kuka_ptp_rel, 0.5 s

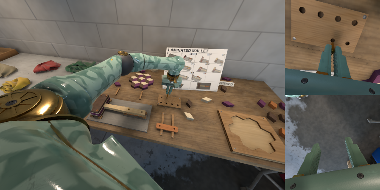R joints 117 83 -120 118 -122 97 -86, 372 -416 147, 0 0 -100, 100 0 0, 48. L joints 87 28 -95 58 115 -92 87, 600 250 73, 0 1 -100, -49 87 1, 7. Torso joints 356. Base. Camera 120 54 554, 52 46 -72, 67 -75 0

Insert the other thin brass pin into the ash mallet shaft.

L: PTP_REL {A1 7.28, A2 11.59, A3 -3.46, A4 22.70, A5 3.34, A6 -3.13, A7 11.92}
L: GRIP(0.0)
